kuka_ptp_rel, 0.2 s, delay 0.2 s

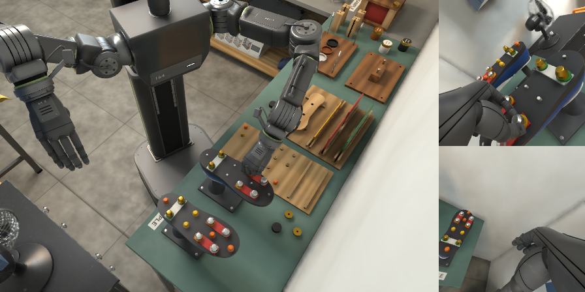R joints 6 122 24 100 -64 75 -158, 434 -368 476, 0 0 -100, 100 0 0, 81, tips 13 -10 103, 18 89 104, 3 90 105, -11 90 102, -24 88 86. L joints 99 28 -99 85 112 -52 -25, 555 12 203, 0 1 -100, -26 97 1, 6, tips 14 -26 105, 13 -53 105, 6 -37 53, -8 -36 47, -19 -35 43. Torso joints 662. Base. Camera 891 -315 1015, -47 30 -83, 52 85 2

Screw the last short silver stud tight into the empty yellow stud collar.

R: PTP_REL {A1 -0.04, A2 0.09, A3 0.06, A4 -0.05, A5 0.06, A6 0.01, A7 0.01}
L: PTP_REL {A1 4.50, A2 -5.09, A3 -4.32, A4 3.57, A5 -13.67, A6 -9.08, A7 37.00}
L: GRIP(13.4)
L: SET_thumb({thumb_x 0.6, thumb_y 4.5, thumb_z -0.2})
L: SET_index({index_x 0.0, index_y -4.1, index_z 0.1})
